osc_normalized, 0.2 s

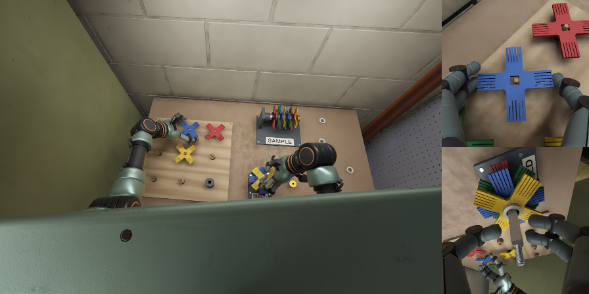R 301 -172 110, 5 39 -92, -92 37 11, 30, tips 0 -25 130, 12 23 131, -12 21 130. L 564 107 27, 40 -55 -73, -85 -53 -7, 96, tips 0 58 145, 12 -54 147, -12 -57 146. Base. Head -4 66. Camera 113 -4 809, 41 -3 -91, -7 -100 0

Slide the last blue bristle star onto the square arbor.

[0.027, 0.001, 0.238, -0.001, -0.001, -0.172, 0.44, 0.000, 0.000, 0.000, 0.000, 0.000, 0.000, 0.000, 0.000, 0.000, 0.000, 0.000, 0.000, 0.000, 0.000, 0.000, -0.30, 0.000, 0.037, 0.002, 0.000, -0.030, 0.000, 0.000, -0.022, 0.001, 0.000, 0.000, 0.000, 0.000, 0.000]
